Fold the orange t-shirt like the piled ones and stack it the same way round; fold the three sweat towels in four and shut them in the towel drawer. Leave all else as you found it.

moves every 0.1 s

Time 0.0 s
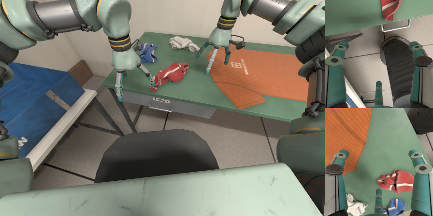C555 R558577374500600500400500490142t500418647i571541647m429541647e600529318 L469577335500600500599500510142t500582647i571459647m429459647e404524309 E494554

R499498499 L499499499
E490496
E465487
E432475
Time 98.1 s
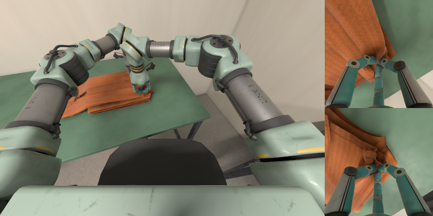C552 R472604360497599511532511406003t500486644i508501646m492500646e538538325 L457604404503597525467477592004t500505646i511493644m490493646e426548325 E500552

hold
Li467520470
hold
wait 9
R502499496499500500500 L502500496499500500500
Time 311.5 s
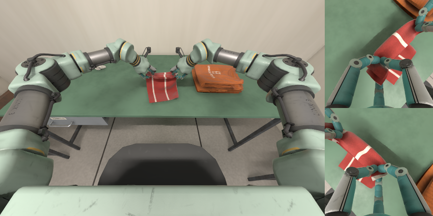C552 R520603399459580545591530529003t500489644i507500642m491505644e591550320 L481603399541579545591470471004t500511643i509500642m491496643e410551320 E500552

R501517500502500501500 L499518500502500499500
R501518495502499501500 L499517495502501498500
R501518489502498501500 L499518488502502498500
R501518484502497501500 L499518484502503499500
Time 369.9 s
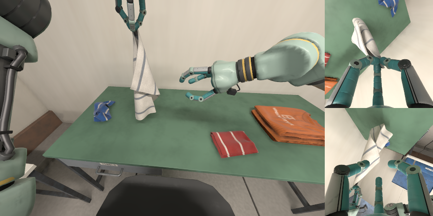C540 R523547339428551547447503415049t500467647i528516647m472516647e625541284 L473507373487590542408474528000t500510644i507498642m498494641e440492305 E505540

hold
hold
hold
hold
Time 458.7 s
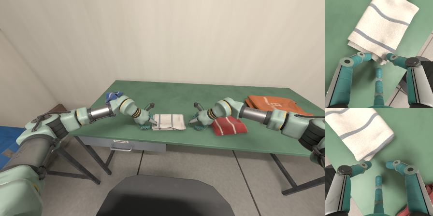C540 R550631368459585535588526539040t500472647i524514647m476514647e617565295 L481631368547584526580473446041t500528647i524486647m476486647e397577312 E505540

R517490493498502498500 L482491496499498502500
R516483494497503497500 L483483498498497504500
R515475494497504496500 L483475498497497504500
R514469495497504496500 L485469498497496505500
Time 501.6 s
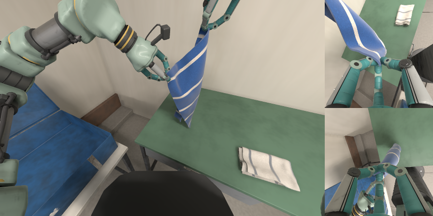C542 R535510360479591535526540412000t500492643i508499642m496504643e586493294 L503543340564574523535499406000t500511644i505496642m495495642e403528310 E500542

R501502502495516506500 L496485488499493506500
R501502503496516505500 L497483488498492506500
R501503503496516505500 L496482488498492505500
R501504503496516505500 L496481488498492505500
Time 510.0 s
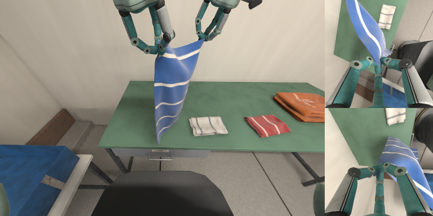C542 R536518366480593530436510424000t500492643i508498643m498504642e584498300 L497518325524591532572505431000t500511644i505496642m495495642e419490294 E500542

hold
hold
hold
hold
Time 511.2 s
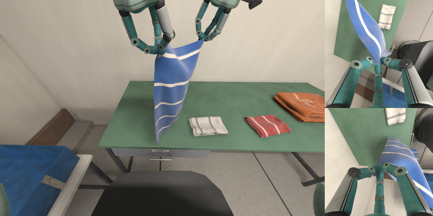C542 R536518366480593530436510424000t500492643i508498643m498504642e584498300 L497518325524591532572505431000t500511644i505496642m495495642e419490294 E500542

hold
hold
hold
hold
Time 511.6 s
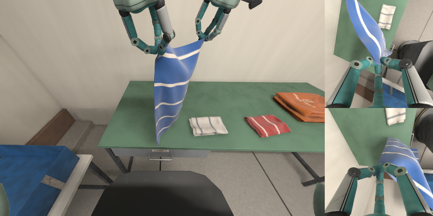C542 R536518366480593530436510424000t500492643i508498643m498504642e584498300 L497518325524591532572505431000t500511644i505496642m495495642e419490294 E500542

hold
hold
hold
hold
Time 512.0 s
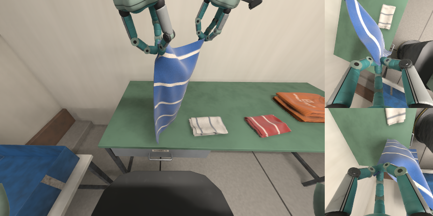C542 R536518366480593530436510424000t500492643i508498643m498504642e584498300 L497518325524591532572505431000t500511644i505496642m495495642e419490294 E500542

hold
hold
hold
hold
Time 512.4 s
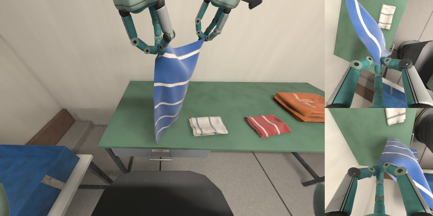C542 R536518366480593530436510424000t500492643i508498643m498504642e584498300 L497518325524591532572505431000t500511644i505496642m495495642e419490294 E500542

hold
hold
hold
hold
hold
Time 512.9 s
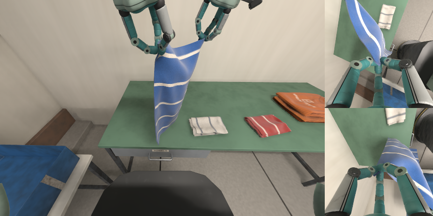C542 R536518366480593530436510424000t500492643i508498643m498504642e584498300 L497518325524591532572505431000t500511644i505496642m495495642e419490294 E500542

hold
hold
hold
hold
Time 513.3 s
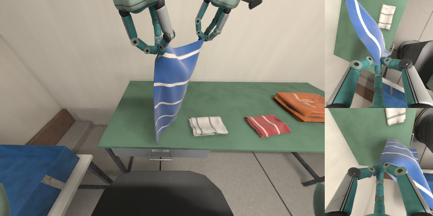C542 R536518366480593530436510424000t500492643i508498643m498504642e584498300 L497518325524591532572505431000t500511644i505496642m495495642e419490294 E500542

hold
hold
hold
hold
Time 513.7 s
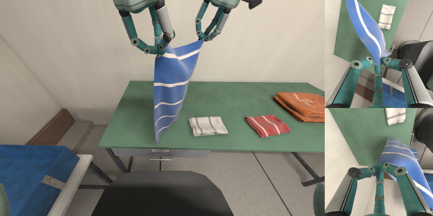C542 R536518366480593530436510424000t500492643i508498643m498504642e584498300 L497518325524591532572505431000t500511644i505496642m495495642e419490294 E500542

hold
R497501501 L503501498498496498500
R494503503500499500500 L506504498497492497500
R491505506 L510507497495488496500
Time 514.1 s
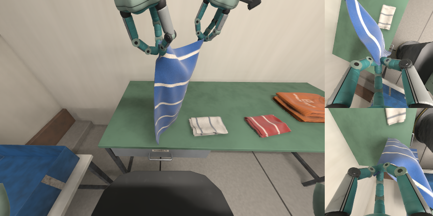C542 R536518367480593530436510424000t500492643i508498643m498504642e584499301 L497518325524592532575503433000t500511644i505496642m495495642e419491295 E500542

R489507507 L511509497495487495500
R488508508500499500500 L513510496494486495500
R487509509500499500500 L515511495495486495500
R486509510500499500500 L517512495495487495500
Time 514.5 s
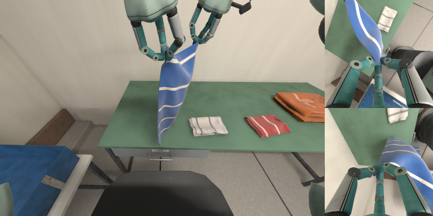C542 R532521370480593529437510423000t500492643i508498643m498504642e581500303 L502522324524592530584495446000t500511644i505496642m495495642e422492297 E500542

R485510511 L518513495495487495500
R484510511500499499500 L518514495494487494500
R484511511 L518514495494487494500
R484511511500498500500 L517514495494487494500
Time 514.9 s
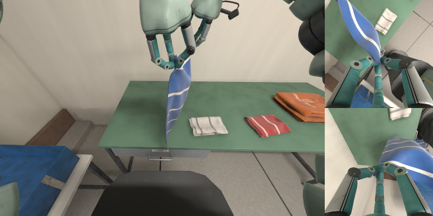C542 R527525374480594529438510422000t500492643i508498643m498504642e575502306 L508527323526593528590487459000t500511644i505496643m495495641e426494301 E500542

R484511511 L517513495495487495500
R485509510 L517513495495486495500
R486509509500499500500 L516512495494486495500
R487508508 L514511495494487495500
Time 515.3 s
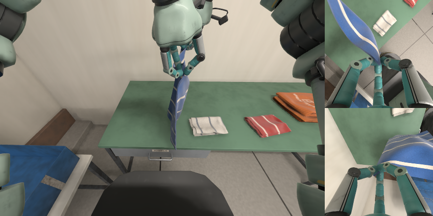C542 R522528378479594528439510421000t500492643i508498643m498504642e570504309 L513531322527593526595480475000t500511644i505496643m496495641e431497303 E500542

R489507508500499499500 L512509496494487495500i471517472
R490505506 L510507496495487495500
R492504504500499500500 L508505497495487495500
R495502502500499500500 L505503497
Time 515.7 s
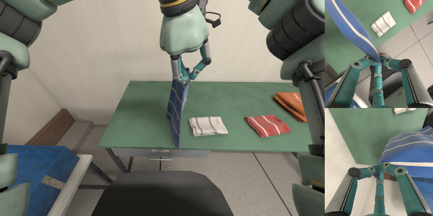C542 R519531380479594527440510421000t500492643i508498643m498504642e566505310 L517534321528593524596473491000t500511644i506496643m496495641e434499306 E500542

L503501498498495498500
hold
hold
hold
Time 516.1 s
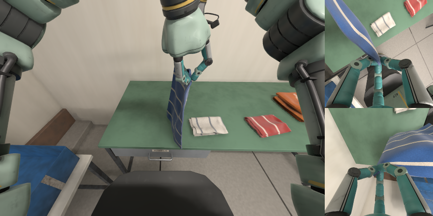C542 R518531381479594527441510420000t500492643i508498643m498504642e565506311 L518535321529593524596472495000t500511644i506497643m496495641e434499306 E500542

hold
hold
hold
hold
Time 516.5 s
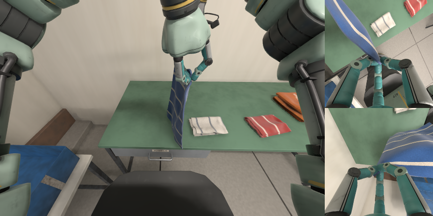C542 R518531381479594527441510420000t500492643i508498643m498504642e565506311 L518535321529593524596472495000t500511644i506496643m496495641e434499306 E500542

hold
hold
hold
hold
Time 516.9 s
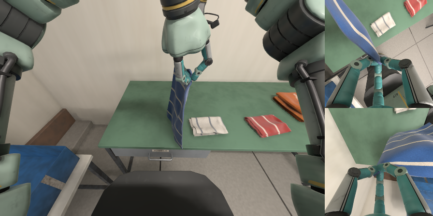C542 R518531381479594527441510420000t500492643i508498643m498504642e565506311 L518535321529593524596472495000t500511644i506496643m496495641e434499306 E500542

hold
hold
hold
hold
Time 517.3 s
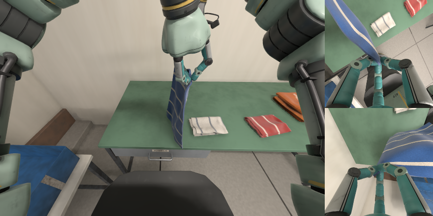C542 R518531381479594527441510420000t500492643i508498643m498504642e565506311 L518535321529593524596472495000t500511644i506496643m496495641e434499306 E500542

hold
hold
hold
hold
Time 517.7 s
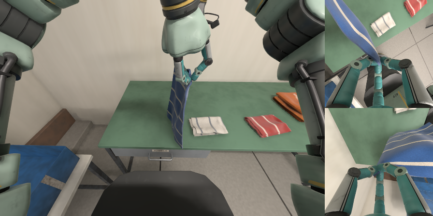C542 R518531381479594527441510420000t500492643i508498643m498504642e565506311 L518535321529593524596472495000t500511644i505496643m496495641e434499306 E500542

hold
hold
hold
hold
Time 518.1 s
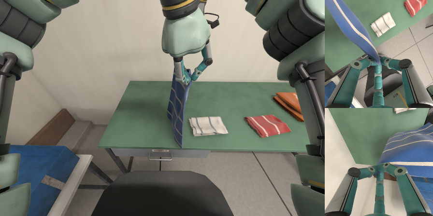C542 R518531381479594527441510420000t500492643i508498643m498504642e565506311 L518535321529593524596472495000t500511644i505496643m496495641e434499306 E500542

hold
hold
hold
hold
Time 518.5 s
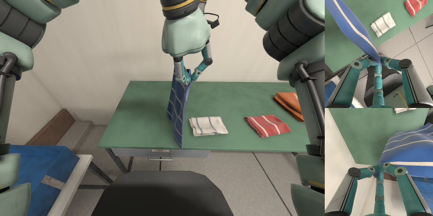C542 R518531381479594527441510420000t500492643i508498643m498504642e565506311 L518535321529593524596472495000t500511644i505496643m496495641e434499306 E500542

hold
hold
hold
hold
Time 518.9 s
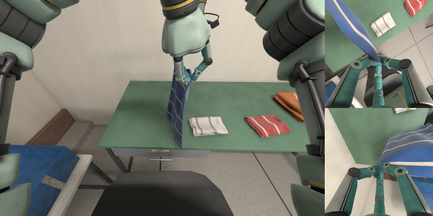C542 R518531381479594527441510420000t500492643i508498643m498504642e565506311 L518535321529593524596472495000t500511644i505496643m496495641e434499306 E500542

hold
hold
hold
hold
hold
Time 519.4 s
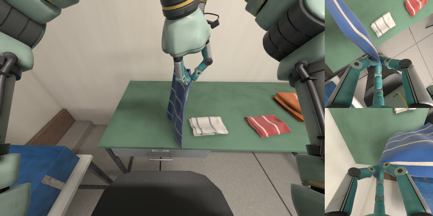C542 R518531381479594527441510420000t500492643i508498643m498504642e565506311 L518535321529593524596472495000t500511644i505496643m496495641e434499306 E500542

hold
hold
hold
hold
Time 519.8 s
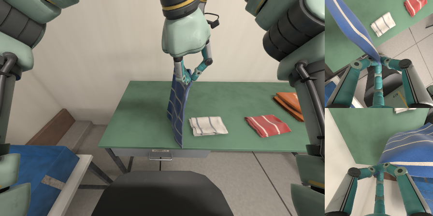C542 R518531381479594527441510420000t500492643i508498643m498504642e565506311 L518535321529593524596472495000t500511644i505496643m496495641e434499306 E500542

hold
hold
hold
hold
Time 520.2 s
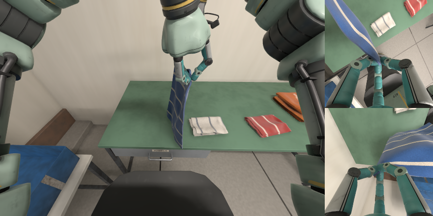C542 R518531381479594527441510420000t500492643i508498643m498504642e565506311 L518535321529593524596472495000t500511644i505496643m496495641e434499306 E500542

hold
hold
hold
hold
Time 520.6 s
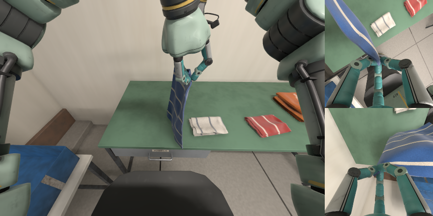C542 R518531381479594527441510420000t500492643i508498643m498504642e565506311 L518535321529593524596472495000t500511644i505496643m496495641e434499306 E500542

hold
hold
hold
hold
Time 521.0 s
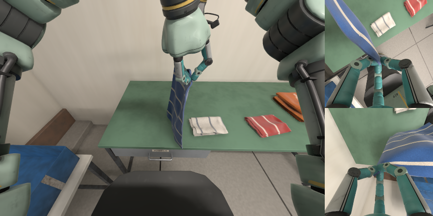C542 R518531381479594527441510420000t500492643i508498643m498504642e565506311 L518535321529593524596472495000t500511644i506496643m496495641e434499306 E500542

hold
hold
hold
hold
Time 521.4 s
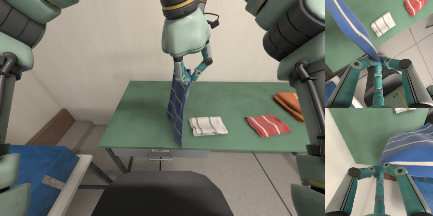C542 R518531381479594527441510420000t500492643i508498643m498504642e565506311 L518535321529593524596472495000t500511644i506497643m496495641e434499306 E500542

hold
hold
hold
hold
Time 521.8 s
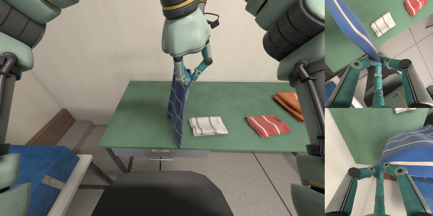C542 R518531381479594527441510420000t500492643i508498643m498504642e565506311 L518535321529593524596472495000t500511644i506497643m496495641e434499306 E500542

hold
hold
hold
hold
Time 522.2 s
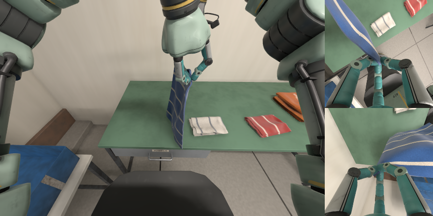C542 R518531381479594527441510420000t500492643i508498643m498504642e565506311 L518535321529593524596472495000t500511644i506497643m496495641e434499306 E500542

hold
hold
hold
hold
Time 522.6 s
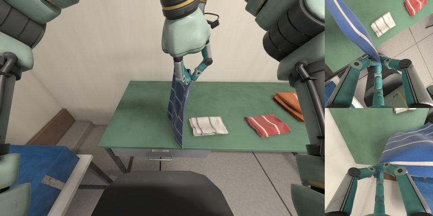C542 R518531381479594527441510420000t500492643i508498643m498504642e565506311 L518535321529593524596472495000t500511644i506497643m496495641e434499306 E500542

hold
hold
hold
hold
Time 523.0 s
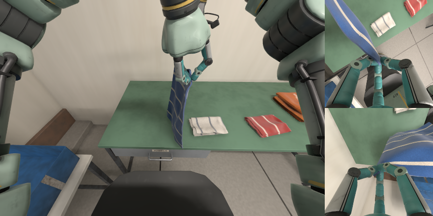C542 R518531381479594527441510420000t500492643i508498643m498504642e565506311 L518535321529593524596472495000t500511644i506497643m496495641e434499306 E500542

hold
hold
hold
hold
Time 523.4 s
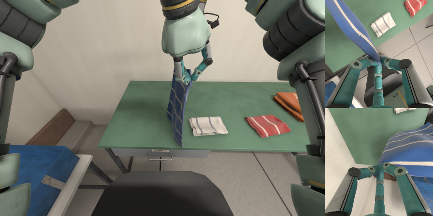C542 R518531381479594527441510420000t500492643i508498643m498504642e565506311 L518535321529593524596472495000t500511644i506497643m496495641e434499306 E500542

hold
hold
hold
hold
hold
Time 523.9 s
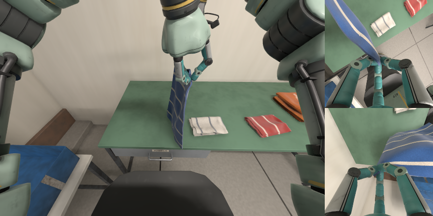C542 R518531381479594527441510420000t500492643i508498643m498504642e565506311 L518535321529593524596472495000t500511644i506497643m496495641e434499306 E500542

hold
hold
hold
hold
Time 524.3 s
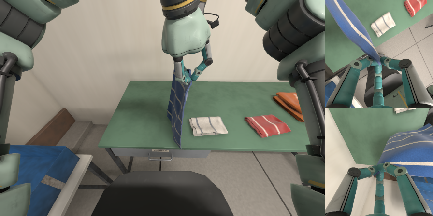C542 R518531381479594527441510420000t500492643i508498643m498504642e565506311 L518535321529593524596472495000t500511644i506497643m496495641e434499306 E500542

hold
hold
hold
hold
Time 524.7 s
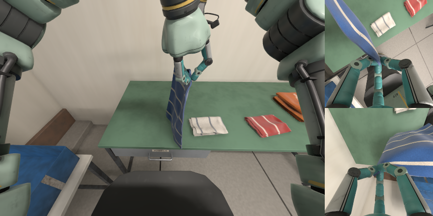C542 R518531381479594527441510420000t500492643i508498643m498504642e565506311 L518535321529593524596472495000t500511644i506497643m496495641e434499306 E500542

hold
hold
hold
hold
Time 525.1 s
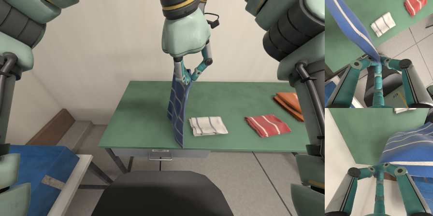C542 R518531381479594527441510420000t500492643i508498643m498504642e565506311 L518535321529593524596472495000t500511644i506497643m496495641e434499306 E500542

hold
hold
hold
hold
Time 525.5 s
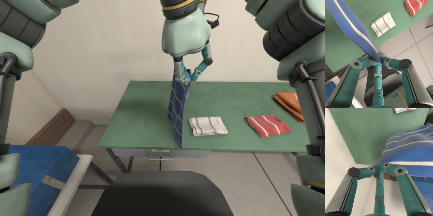C542 R518531381479594527441510420000t500492643i508498643m498504642e565506311 L518535321529593524596472495000t500511644i506497643m496495641e434499306 E500542

hold
hold
hold
hold
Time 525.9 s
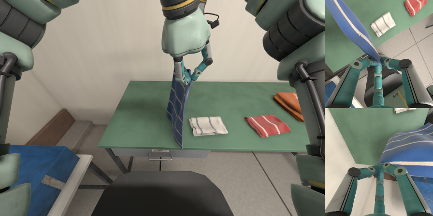C542 R518531381479594527441510420000t500492643i508498643m498504642e565506311 L518535321529593524596472495000t500511644i506497643m496495641e434499306 E500542

hold
hold
hold
hold
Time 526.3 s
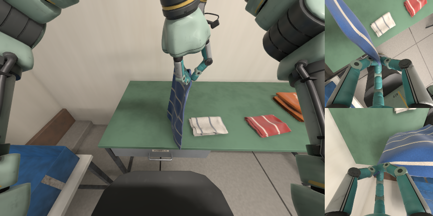C542 R518531381479594527441510420000t500492643i508498643m498504642e565506311 L518535321529593524596472495000t500511644i506497643m496495641e434499306 E500542

hold
hold
hold
hold
